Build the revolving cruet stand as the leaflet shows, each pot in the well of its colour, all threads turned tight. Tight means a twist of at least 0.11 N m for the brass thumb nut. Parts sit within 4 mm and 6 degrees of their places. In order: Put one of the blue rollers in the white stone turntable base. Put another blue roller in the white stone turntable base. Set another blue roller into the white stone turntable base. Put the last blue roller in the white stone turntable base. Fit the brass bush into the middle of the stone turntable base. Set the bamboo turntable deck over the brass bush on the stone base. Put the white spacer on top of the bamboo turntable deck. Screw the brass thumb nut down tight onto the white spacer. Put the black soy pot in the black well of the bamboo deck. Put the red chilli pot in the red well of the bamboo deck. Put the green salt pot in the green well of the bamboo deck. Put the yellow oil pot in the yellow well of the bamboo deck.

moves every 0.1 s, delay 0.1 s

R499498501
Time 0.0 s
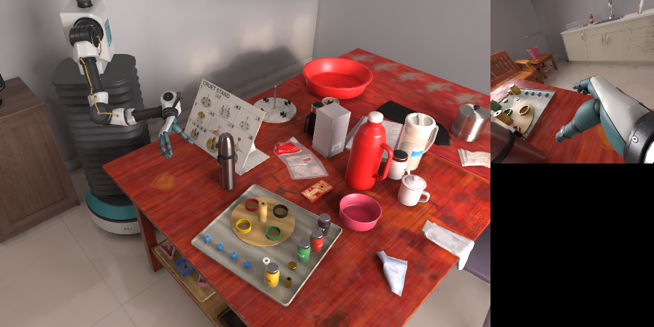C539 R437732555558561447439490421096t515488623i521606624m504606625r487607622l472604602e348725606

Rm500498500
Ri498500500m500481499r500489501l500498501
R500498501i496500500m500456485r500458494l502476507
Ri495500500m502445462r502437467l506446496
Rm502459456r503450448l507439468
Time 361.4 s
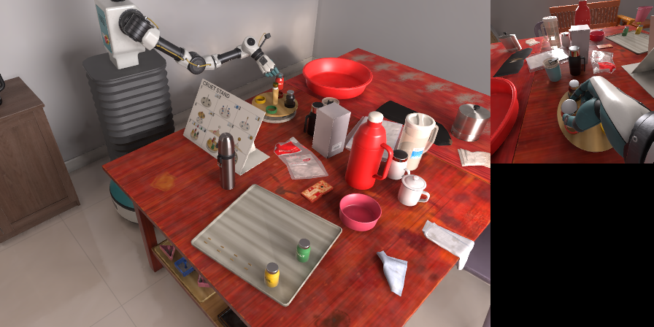C539 R547739722562577518527501404019t516523624i515570625m507545563r490543556l478542550e435715711

R498508500
hold
hold
hold
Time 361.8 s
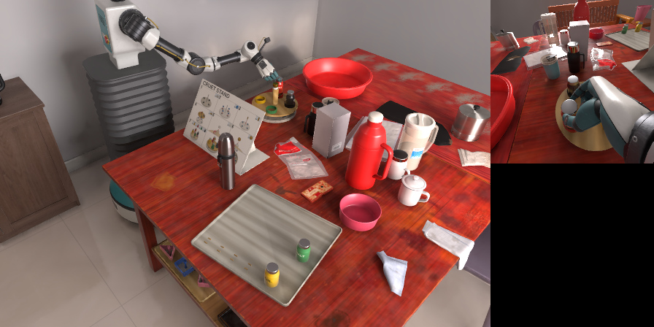C539 R546743722562576517526500404019t516523624i515570625m507545563r490543556l478542550e435716711

hold
hold
R499497499
hold
hold
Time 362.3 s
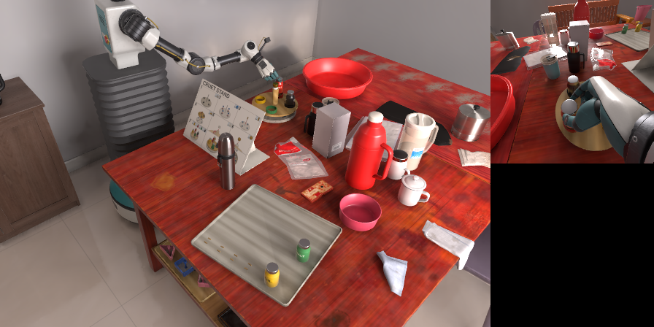C539 R546743722562577517526501404019t516523624i515570625m507545563r490543556l478542550e435715711

hold
R498501501500501500500
R498505501
R498509502
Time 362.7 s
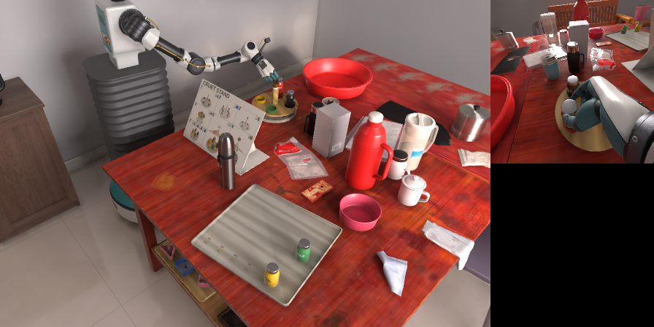C539 R546744722562577517526501403019t516523624i515570625m507545563r490543556l478542550e435715711

R498510501
R498510501
R498508500
R498504500
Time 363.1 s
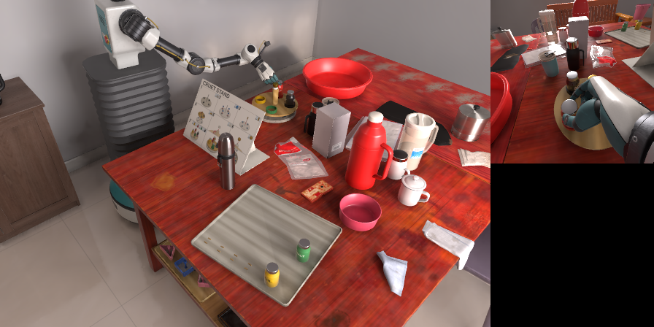C539 R546749722562577517526501403019t516523624i515570625m507545563r490543556l478542550e435716711

hold
hold
hold
Rt500510498i501491498
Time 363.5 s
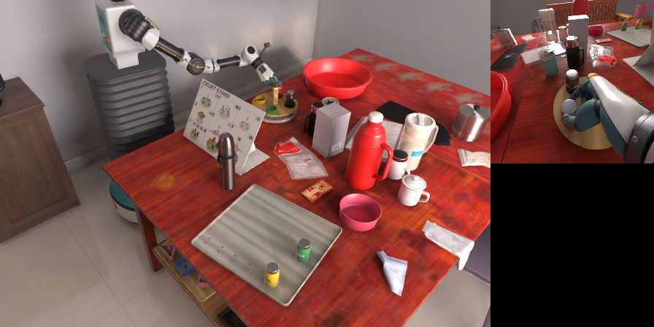C539 R546749722562577517526501403019t516523624i515570625m507545563r490543556l478542550e434716711

Rt499500500i500499500
Rt500498500i500502500
R499498500t500496500i500504500
R499498500t501494500i500506500m500499503r500499502l500499501
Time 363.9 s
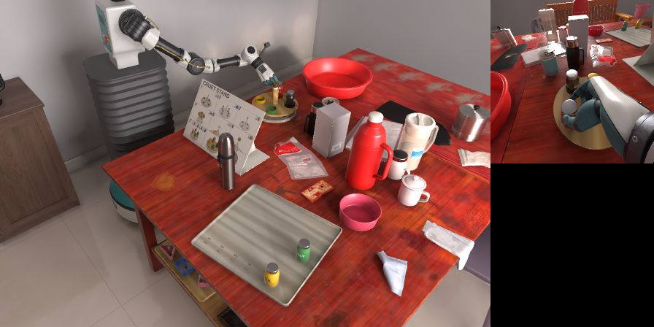C539 R546749722562577517526501403022t515521624i515572625m507545563r490543556l478542550e434716711

R499497500i500506500m500499506r500498505l501498505
R498488500t500497500r500499504l500499504
R498477501m500500506r500497504l501499506
R495465503500499499500m500500506r500498504
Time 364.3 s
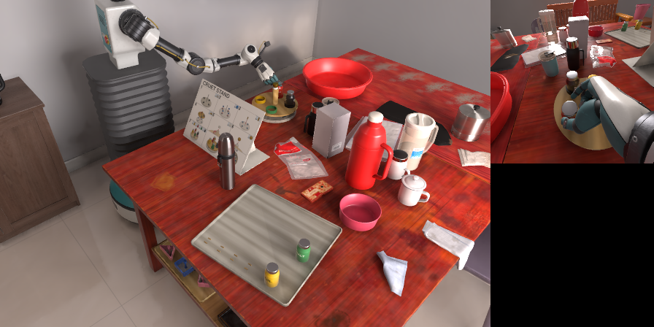C539 R546747722562576517526501403030t516516624i515578625m507544569r490542560l478540555e435716711

R490456506500498499500l501499504
R486451509500496499500r500500502
R484449511500496498500r500500502
R484448512501495497500
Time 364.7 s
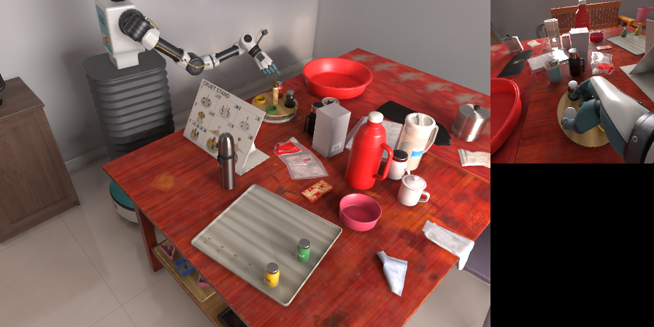C539 R543731725562576519529500404030t515516624i515578625m507544574r490540564l479539559e433716712

R484448512501496498500
R485451511501496498500r500501501
R486454510500496498500
R488465507500497498500
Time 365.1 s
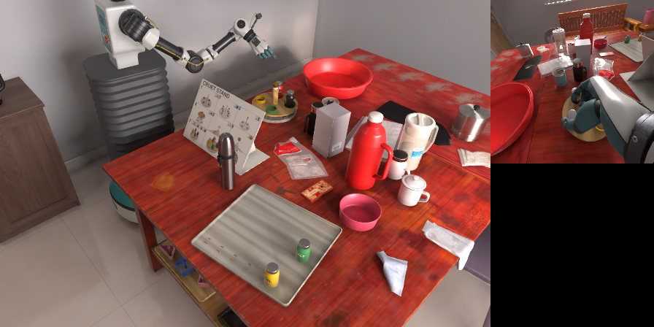C539 R537711729564573524535501406030t515516624i515578625m507544574r490540566l479539559e432715716

R491474506500498499500
R495487504
R498494501
hold
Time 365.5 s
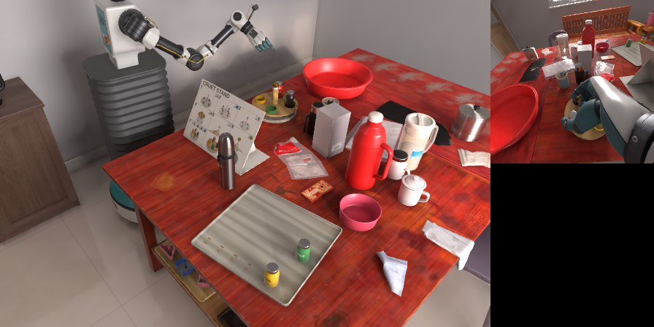C539 R534703731564573525537500407030t515516624i515578625m507544574r490540566l479539559e432713719

hold
hold
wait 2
B497499500
B492498501
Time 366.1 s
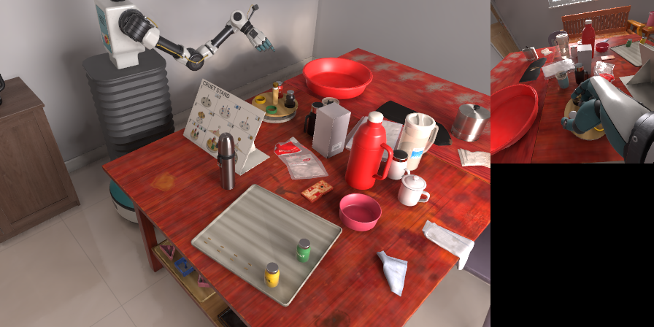C539 R535703731564573525537500407030t515516624i515578625m507544574r490540566l479539559e432713718

B486496502
B481494502
B475491503
B470490503
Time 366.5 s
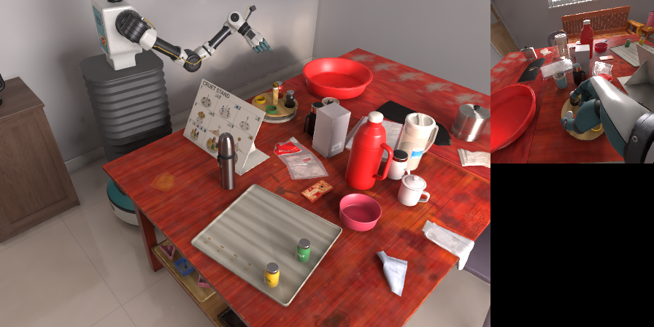C539 R530703727564573526537500407030t515516624i515578625m507544574r490540566l479539559e429714715

B464488504
B460487505
B456486506
B451484506
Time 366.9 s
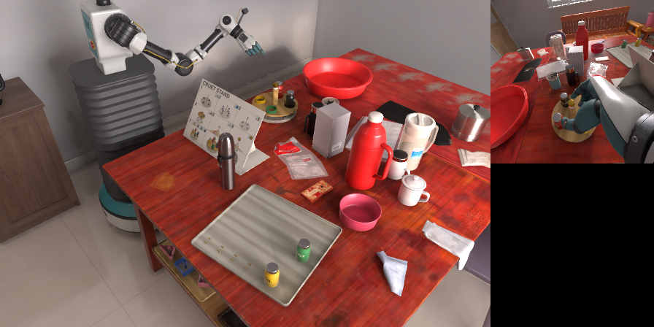C539 R520703717563573527538500408030t515516624i515578625m507544574r490540566l479539559e420714704

B446483506
B443481506
B440480507
B437479507
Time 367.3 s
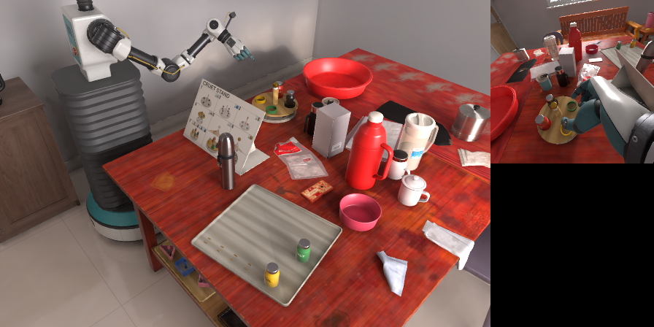C539 R503703700563573528540500409030t515516624i515578625m507544574r490540566l479539559e401714683

B436479507
B434478508
B431477509
B430477508
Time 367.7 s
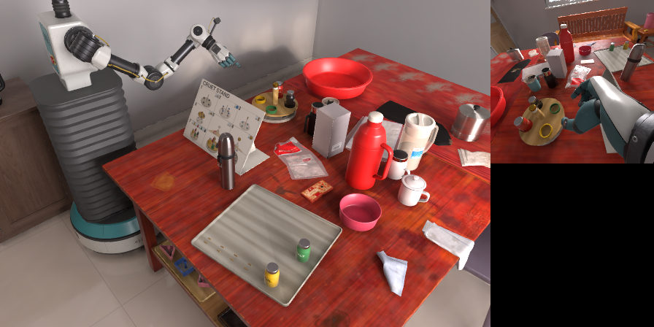C539 R488703684562573529542500409030t515516624i515578625m507544574r490540566l479539559e388713667

B430477508
B429477508
B429477508
B430477508
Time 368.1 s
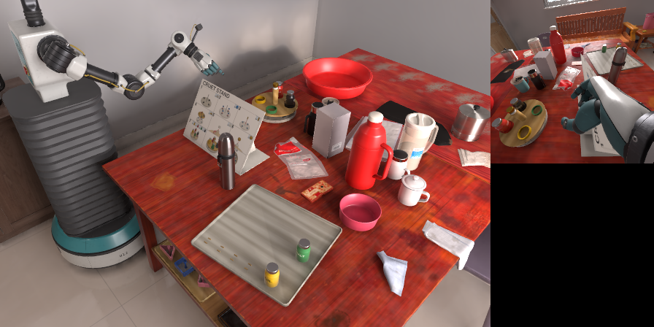C539 R469703663561573530544500410030t515516624i515578625m507544574r490540566l479539559e370713645

B432478508
R499498501 B433478508
B437479507
B440480507
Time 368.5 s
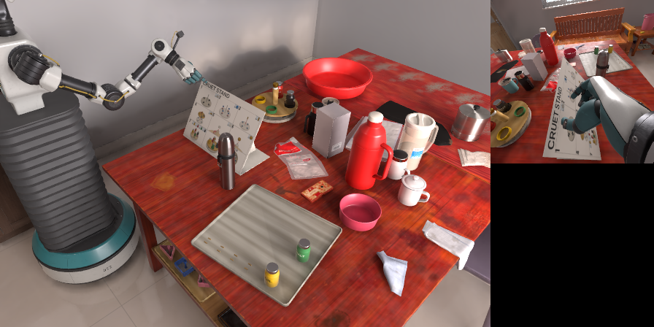C539 R451703643561573532546500411030t515516624i515578625m507544574r490540566l479539559e353713622

B442481507
B445482507
B449483506
B453485505
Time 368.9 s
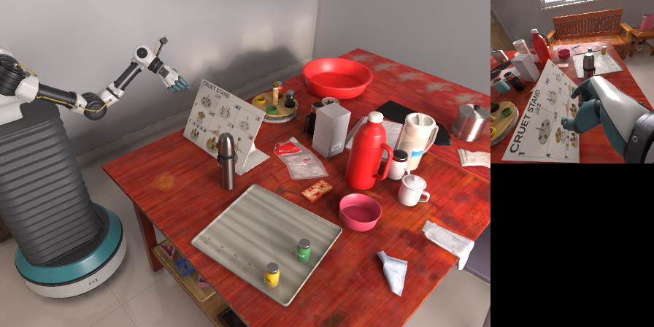C539 R437703626560573533548500412030t515516624i515578625m507544574r490540566l479539559e339713603

B458487504
B462488504
B469490504
B474491504
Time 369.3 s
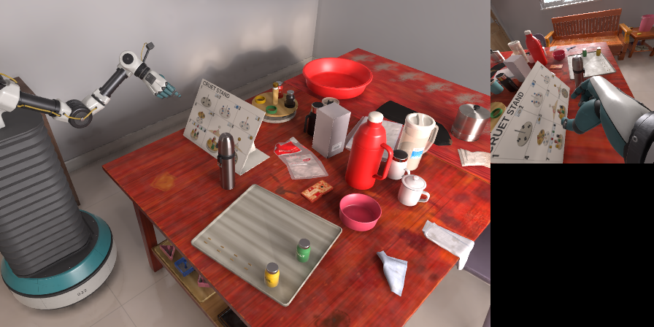C539 R425703611560573534549500413030t515516624i515578625m507544574r490540566l479539559e326713585

B479493503
B484495502
B490497501
hold
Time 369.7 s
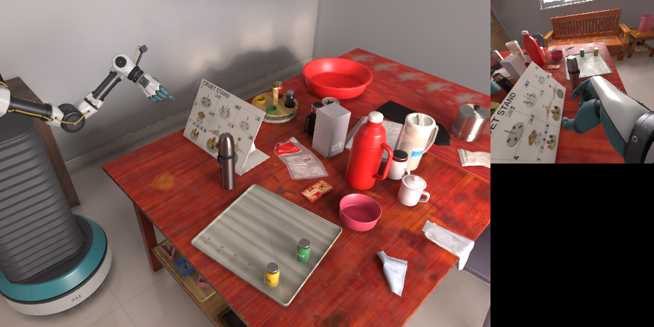C539 R422703607559573534550500413030t515516624i515578625m507544574r490540566l479539559e323713580

B499498500
B500495500
B499490500
B499485500
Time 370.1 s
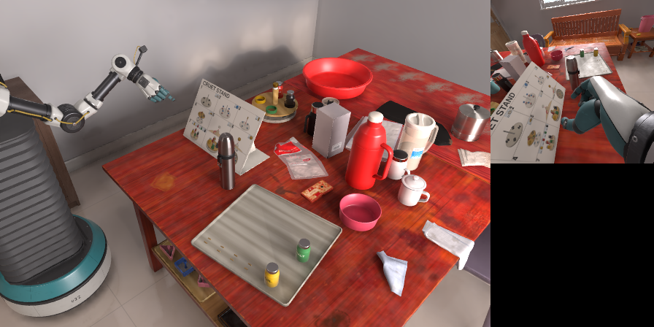C539 R422703606559573534550500413030t515516624i515578625m507544574r490540566l479539559e323713579

B499480500
B499476500
B499472500
B499468500
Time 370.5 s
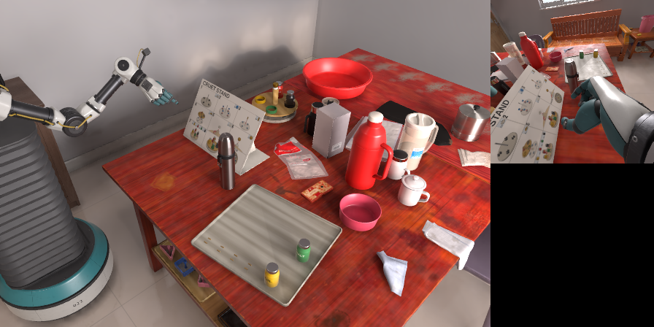C539 R427703599559573534550500413030t515516624i515578625m507544574r490540566l479539559e328713572

B499464500
B499461500
B499457501
B498454501
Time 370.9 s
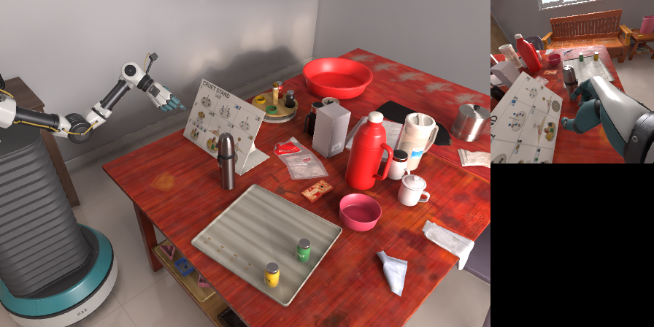C539 R439703585559573534550500413030t515516624i515578625m507544574r490540566l479539559e340713558

B498451500
B498448500
B498447500
B498443501
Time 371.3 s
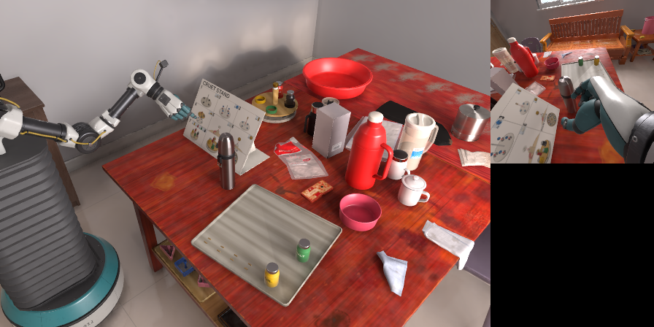C539 R450703571559573534550500413030t515516624i515578625m507544574r490540566l479539559e349713546

B498442500
B498440500
B497440500
B497439501
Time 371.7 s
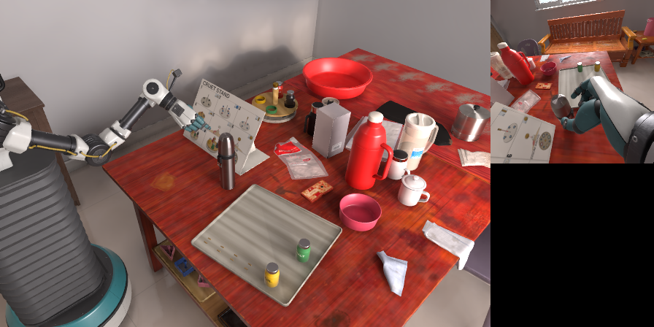C539 R465703552559573534550500413030t515516624i515578625m507544574r490540566l479539559e364713527

B498438501
B498438500
B498438500
B498439500
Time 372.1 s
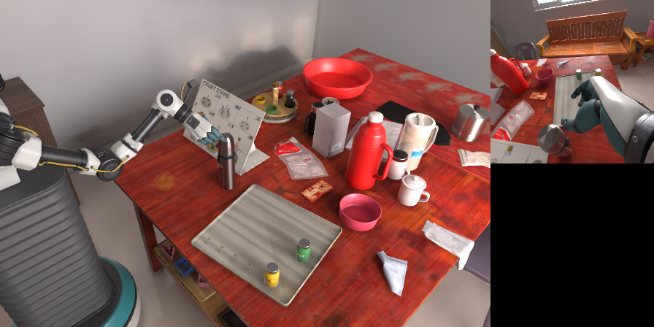C539 R481703532559573534550500413030t515516624i515578625m507544574r490540566l479539559e380713507

B498439501
B497441500
B497441500
B498445500
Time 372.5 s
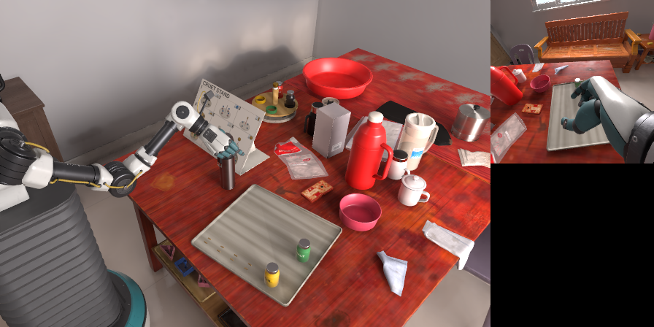C539 R496703513559573535550500414030t515516624i515578625m507544574r490540566l479539559e395713487

B499445501
B498449501
B498451500
B498455500
